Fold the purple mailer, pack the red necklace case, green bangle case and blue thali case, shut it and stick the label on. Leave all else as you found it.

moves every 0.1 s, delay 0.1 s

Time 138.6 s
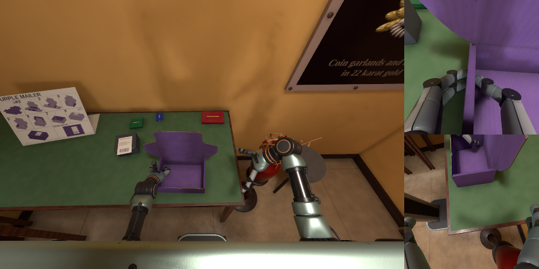C553 R544663320441581501511507599126t500400627i512600630m488599631e581628241 L444695338501569573600500499011t500513644i512485646m488485646e443630219 E500553

R539475481495508494500 L493465494495502494500t500509501i500492500
R539475482495508494500 L489466493489503489500t500508501
R537476483495508495500 L487470493485503485500
R535477485496507495500 L485473493483504484500
R527481488497506496500 L487479493485503486500t500501500
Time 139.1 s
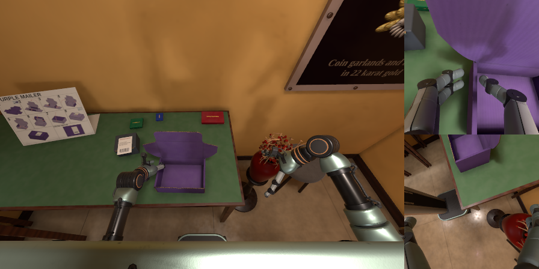C553 R567648310452588501529515594126t500400627i512600630m488599631e618605233 L440677335516578561598482497028t500523645i512478646m488478646e424629221 E500553

R521485490497505497500 L490483494488502489500
R518488490498504497500 L492486494490502491500
R518488490498503497500 L492487495491502491500
R513491493499502498500 L494490496493502494500
L497496498497501497500
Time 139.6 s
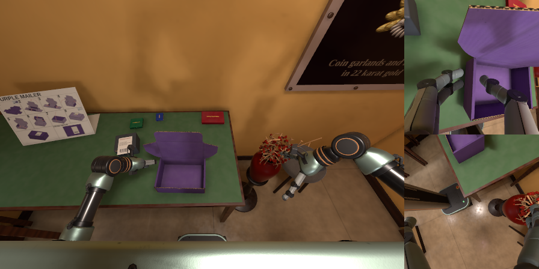C553 R579641305458591500538517591126t500400627i512600630m488599631e635575233 L436669332533584543593464498029t500523645i512477646m488478646e407624228 E500553

R501499499
hold
hold
hold
hold
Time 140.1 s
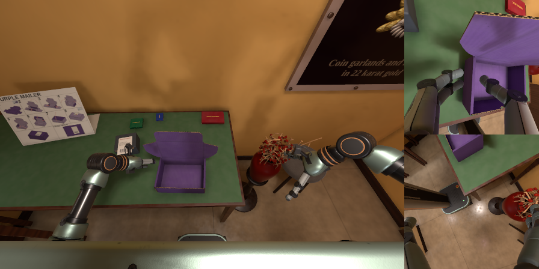C553 R579641305458591501538517591126t500400627i512600630m488599631e636573233 L436668332535584541593462498029t500523645i512477646m488478646e406624228 E500553

L499500499
L498500499
hold
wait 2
B504502506
B514507518
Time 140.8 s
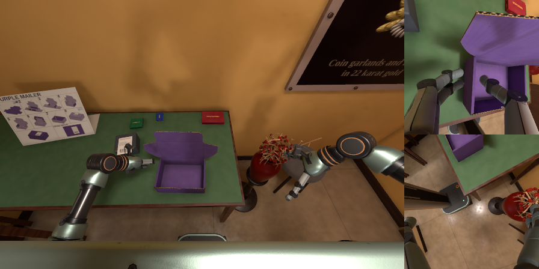C553 R579641305458591501538517591126t500400627i512600630m488599631e635573234 L435669332535584541593462498029t500523645i512477646m488478646e405624228 E500553

B526514534
L496502504500500500500 B537520549
B545525561
B551528568
B552529570
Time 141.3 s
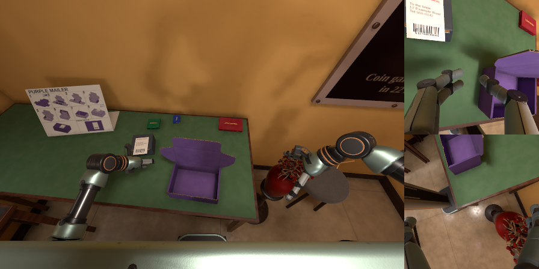C553 R579641305458591501538517591126t500400627i512600630m488599631e634574234 L434668332534584542593463498029t500523645i512477646m488478646e404624230 E500553

B550528568
R499498496 B544525561
B536520551
B526514536
L501498496 B514508520
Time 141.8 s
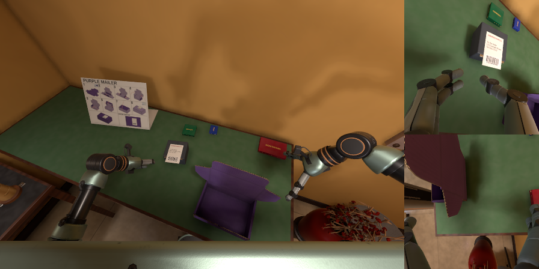C554 R579641304458591500538518591126t500400627i512600630m488599631e636572233 L436669330535584541593462498029t500523645i512477646m488478646e406623226 E500553

hold
hold
hold
hold
hold
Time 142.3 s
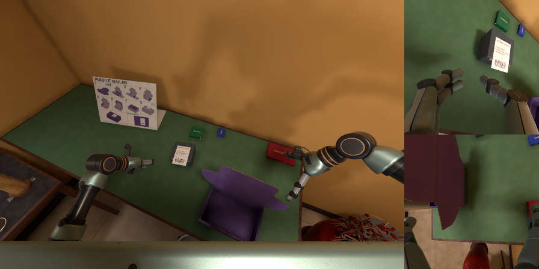C553 R579641305458591501538517591126t500400627i512600630m488599631e635573234 L435668331535584542593463498029t500523645i512477646m488478646e405624228 E500553

hold
hold
hold
hold
hold
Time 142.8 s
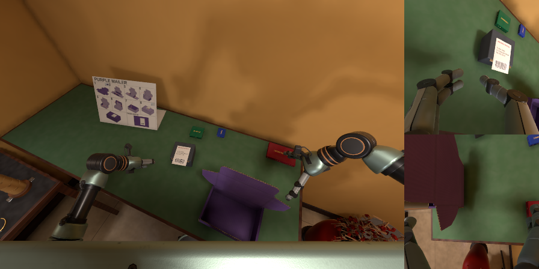C553 R579641305458591501538517591126t500400627i512600630m488599631e636573232 L435669331535584542593463498029t500523645i512477646m488478646e406624228 E500553

R508507510499509497500
R515516523497517494500
R518521529496522492500
R520523532497526491500
R523526535498529491500
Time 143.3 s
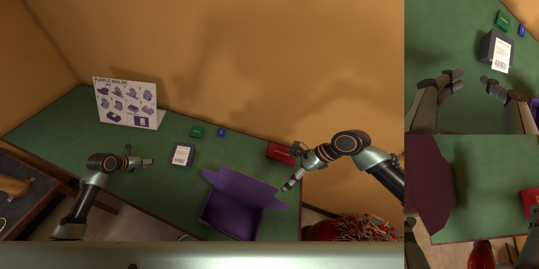C553 R585647313465593505557517581126t500400627i512600630m488599631e627593233 L435669332535584542593463498029t500523645i512477646m488478646e406624228 E500553

R524527536499530491500
R524527536500530492500
R525527536501530492500
R525526535502530493500
R524526536504530494500
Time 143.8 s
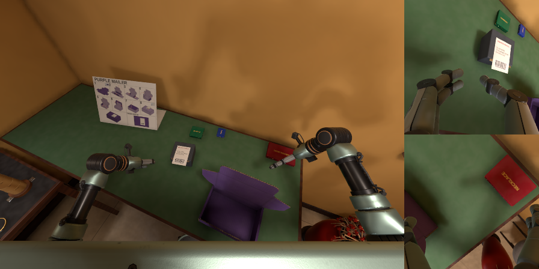C553 R600663335486597518594507533126t500400627i512600630m488599631e607614246 L435669331535584542593463498029t500523645i512477646m488478646e406624228 E500553

R524526536506530494500
R524527536507530495500
R525528536508530496500
R524528535509529497500
R521529531508525497500
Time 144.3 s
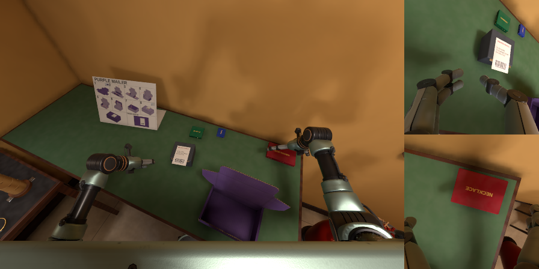C553 R613678354506595530598500479126t500400627i512600630m488599631e595617260 L435669331535584542593463498029t500523645i512477646m488478646e406624228 E500553

R514528519506516498500
R507527509504508498500
R503525501
R500521499
R500510499
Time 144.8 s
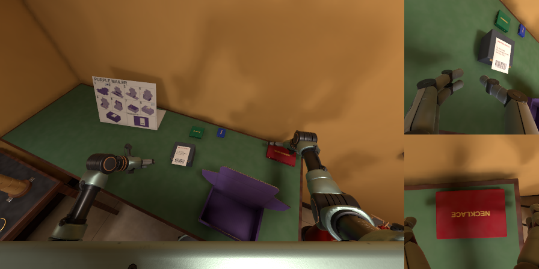C553 R619692362515593534592500460126t500400627i512600630m488599631e590616268 L435669331535584542593463498029t500523645i512477646m488478646e406624227 E500553

R500502499
hold
hold
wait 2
R500498500
hold
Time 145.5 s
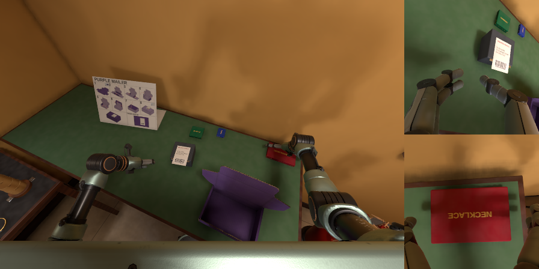C553 R619695362515593534592500460126t500400627i512600630m488599631e589616269 L435669331535584542593463498029t500523645i512477646m488478646e406624228 E500553

hold
R499499499
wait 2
R500504499
R500511499
R500513499
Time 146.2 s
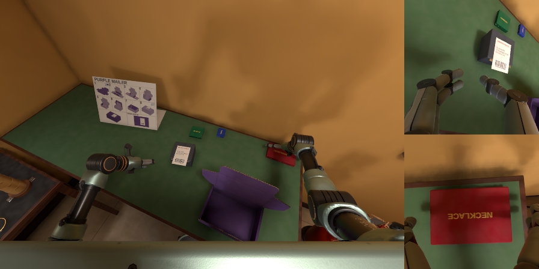C553 R619697362515593534592500460126t500400627i512600630m488599631e588616270 L435669331535584542593463498029t500523645i512477646m488478646e406624228 E500553

R499511499
R500506499
R500502499
hold
Rt500502502i500498501m500497502
Rt500510509i500489506m500488507
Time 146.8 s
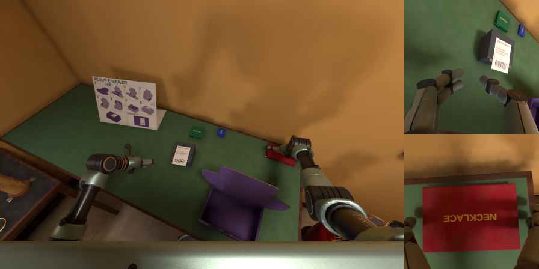C553 R619701362515593534592500460126t500400627i512600630m488599631e587615272 L435669331535584542593463498029t500523645i512477646m488478646e406624228 E500553

Rt500511510i500488507m500487508
Rt500512510i500488508m500488508
Rt500501501i500500501m500499501
Rt500507503i500498501m500495502
R501500498500501500500t500516507i500491504m500486506
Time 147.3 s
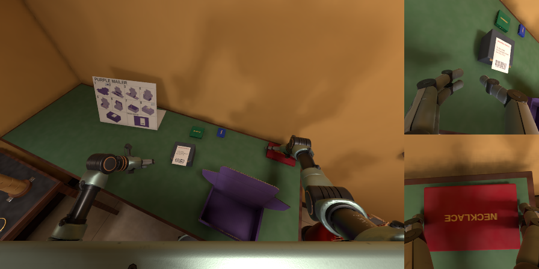C553 R619700362515593534592500460126t500409636i512589638m488588638e587615272 L435669331535584542593463498029t500523645i512477646m488478646e406624228 E500553

Rt500525510i500483507m500480508
Rm500480509
Rt500525510i500484506m500477509
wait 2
R500497499
R500492499
R500483500
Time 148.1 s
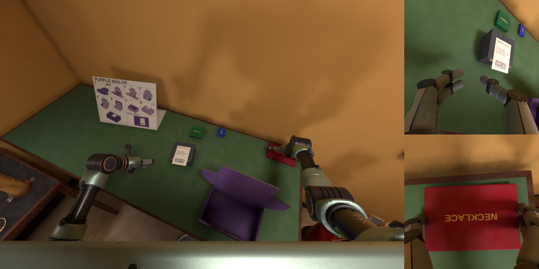C553 R619700362515593534591500460126t500412637i512585639m488586638e587615271 L435669331535584542593463498029t500523645i512477646m488478646e406624228 E500553

R500474499
R499467499
R499466499
R500477499
R500493499
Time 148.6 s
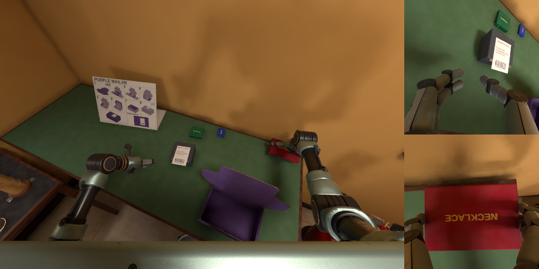C553 R619687362516593534591500459126t500412637i512585639m488586638e591617266 L435669331535584542593463498029t500523645i512477646m488478646e406624228 E500553

R500498500
hold
hold
B500504495
Rt500524510i500484507m500477510 B500512485
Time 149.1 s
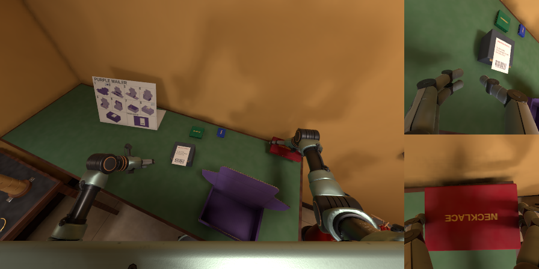C553 R619685362515593534591500459126t500412637i512585639m488586638e591616265 L435669331535584542593463498029t500523645i512477646m488478646e405624228 E500553

B500521473
B501529463
B501536454
B501542445
B502548438
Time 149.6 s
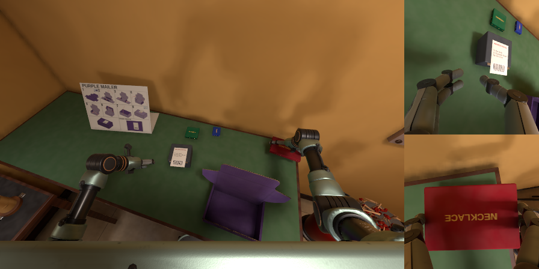C553 R618686362515593534591500459126t500412637i512584639m488586639e589617264 L435669331535584542593463498029t500523645i512477646m488478646e403623230 E500553

B503552432
B503558424
B503559423
B503561421
B503561421
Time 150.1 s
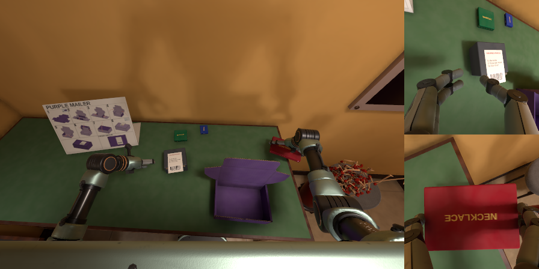C553 R618686362515593534591500459126t500412637i512584639m488586639e591616266 L435669331534584542593463498029t500523645i512477646m488478646e405624228 E500553

B504560422
L501499500 B504559423
R499499500 B503553430
B502551433
B502544441
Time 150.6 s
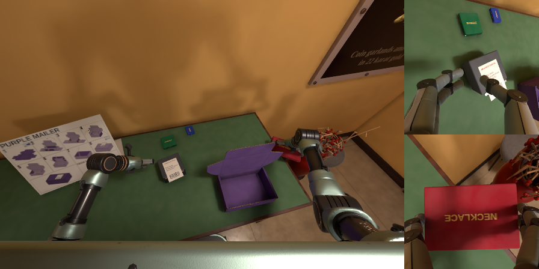C553 R619685362515593534591500459126t500412637i512584639m488586639e591616266 L435669332535584542593463498029t500523645i512477646m488478646e406624228 E500553

B501539449
B501531459
B500523470
B500515480
B500507491
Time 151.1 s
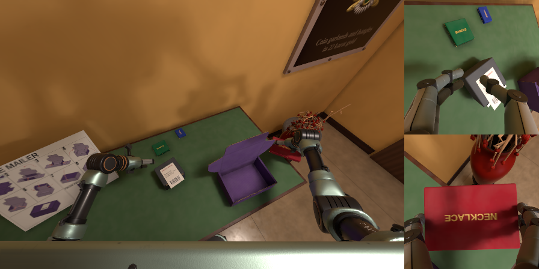C553 R619685362516593534591500459126t500412637i512584639m488586639e592617266 L436669331535584542593462498029t500523645i512477646m488478646e407624228 E500553

hold
hold
hold
hold
hold
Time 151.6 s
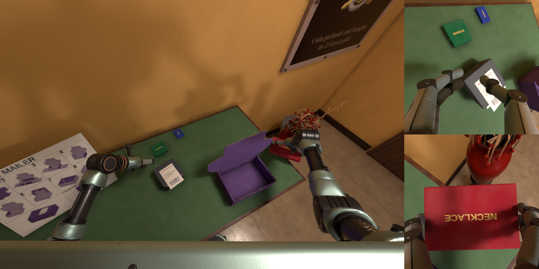C553 R618686362515593534591500459126t500412637i512584639m488586639e591617266 L435669331535584542593463498029t500523645i512477646m488478646e405624228 E500553

R495490481501495501500
R492483462503489503500
R489480453503486503500
R485480454503486503500
R477480457501485502500
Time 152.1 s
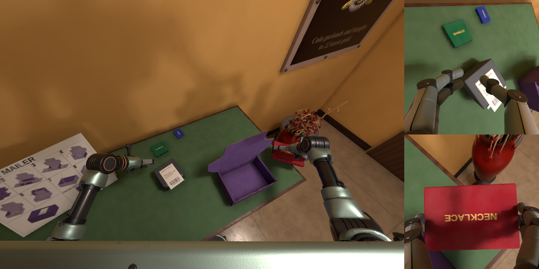C553 R614679348507592539596504474126t500412637i512584639m488586639e603617243 L435669331535584542593463498029t500523645i512477646m488478646e405623228 E500553

R471482462499485500500t500524510i500484506m500477509
R464484469497486499500
R458485473496486498500
R453488478495486497500
R451491482495486497500
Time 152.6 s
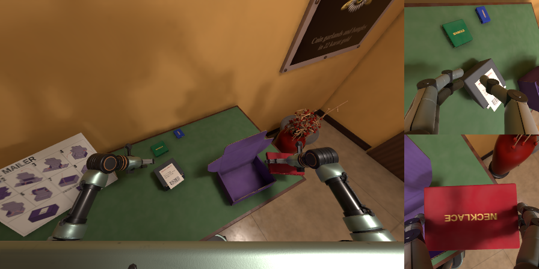C553 R596671330499593537600501500126t500411637i512584639m488586639e604617229 L435669332535584542593463498029t500523645i512477646m488478646e406624228 E500553

R450496485496486498500
R451500487498486499500
R450505488500486500500
R451509489501486501500
R451512490502486502500
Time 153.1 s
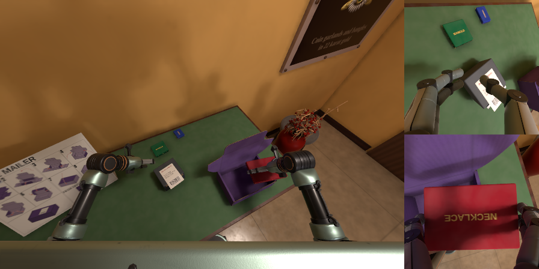C553 R573671324494594533597499523126t500411637i512584639m488585639e585627227 L435669332535584542593463498029t500523645i512477646m488478646e406624228 E500553

R455512492504487502500
R470508494503491502500
hold
hold
R502499500
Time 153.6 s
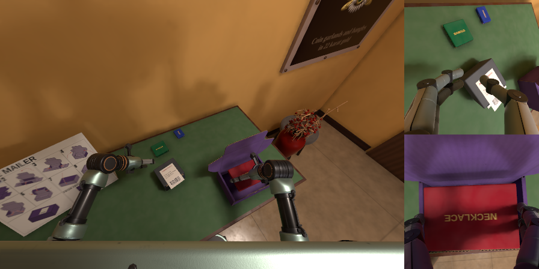C553 R555676321485593534591500540126t500411637i512584639m488585639e565630222 L435669332535584542593463498029t500523645i512477646m488478646e406624228 E500553

R501500500
R500511499
R500524499
R500531498
R500532499
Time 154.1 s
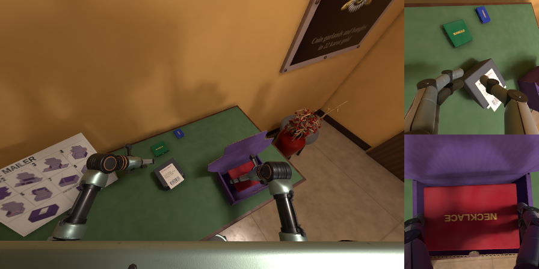C553 R555681321485593534592500540126t500411637i512584639m488585639e565630222 L435669332535584542593463498029t500523645i512477646m488478646e406624228 E500553

R501531499
R501528499
R500520498
R500512498
R500507499
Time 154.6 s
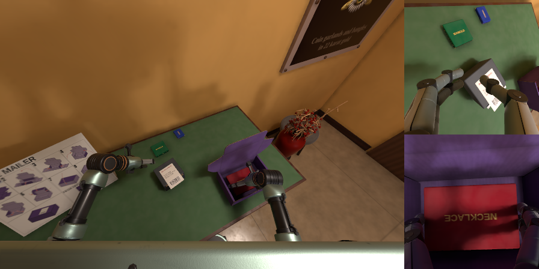C553 R555698321485593534592500540126t500411637i512584639m488585639e563631222 L435669332535584542593463498029t500523645i512477646m488478646e406624228 E500553

R500506499t500519508i500487505m500482507
R500504499t500507503i500495502m500493503
Rt500499500i500501500m500501500
Rt500498499i500502499m500502499
Rt500497498i500503498m500503498
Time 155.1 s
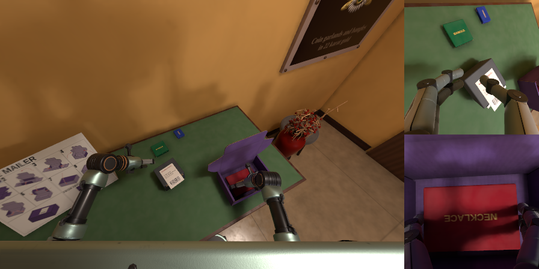C553 R555700321485593534592500540126t500409635i512586639m488588638e563631223 L435669332535584542593463498029t500523645i512477646m488478646e406624228 E500553

Rt500497497i500504497m500503497
Rt500495495i500507495m500507495
Rt500496497i500506496m500506496
Ri500505498
Ri500503498m500502499
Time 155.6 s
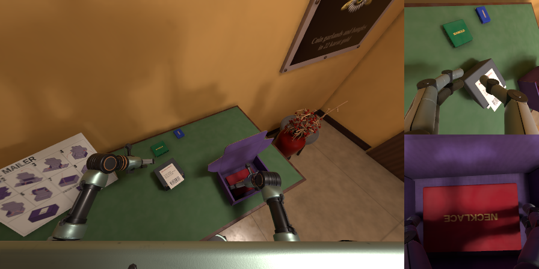C553 R555700321485593534592500540126t500404631i512593634m488594634e563631223 L435669332535584542593463498029t500523645i512477646m488478646e406624228 E500553

Ri500502499
Rt500501500
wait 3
R500493499 L500505519495492504500t500504500i500496500m500496500
R500485499 L500511538491485509500t500505500i500495500m500495500
R501469500 L503513547490482511500t500513500i500488500m500487500
R504455501 L503513547490481512500t500504500i500496500m500496500
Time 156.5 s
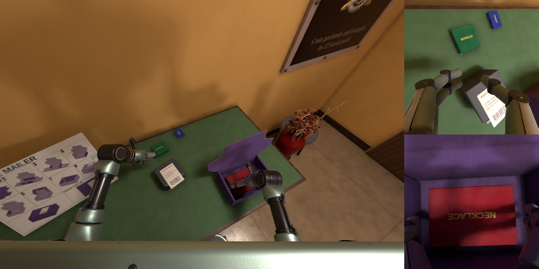C553 R555696321485593534592500540126t500404631i512595633m488595633e563631223 L435672342522590539594470514036t500527645i512474646m488474646e416628238 E500553

R514453499 L502513546492480512500t500509500i500490500m500490500
R525460496 L501513544493480512500t500504500i500496500m500496500
R536474495 L502513540495482512500t500512500i500488500m500488500
R545486496 L502515537496484512500t500506500i500496500m500495500
R551493496 L502518526498489509500t500508500i500492500m500492500
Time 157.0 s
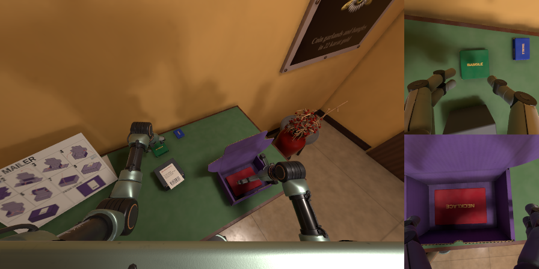C553 R570676320485593534592500540126t500404631i512595633m488595633e587625221 L435682367489596527586496551064t500541645i512460647m488460646e441621272 E500553

R552493496 L502519514500494505500t500513500i500487500m500487500
R553491495 L499522505t500520500i500479500m500479500
R554491494 L499522500
R554492494 L499516498
R552492495 Lm500496500
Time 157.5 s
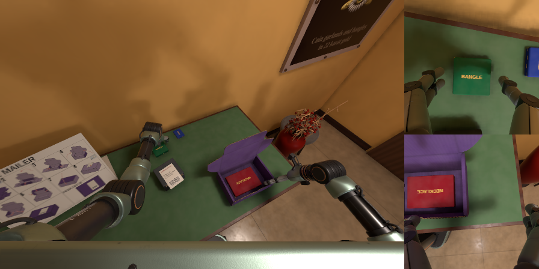C553 R598672317485593534592500540126t500404631i512595633m488595633e621600221 L435693371483595526583500556104t500561646i512440647m488440646e442617279 E500553

R538493497 L499500500
R516496498 Li500499500
hold
hold
hold
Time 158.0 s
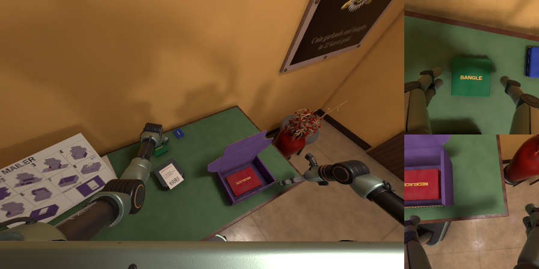C553 R608671317485593534592500540126t500404631i512595633m488595633e628589222 L434693371483595526583500555106t500562645i512439647m488438647e442617279 E500553

hold
hold
hold
hold
hold
L499506499
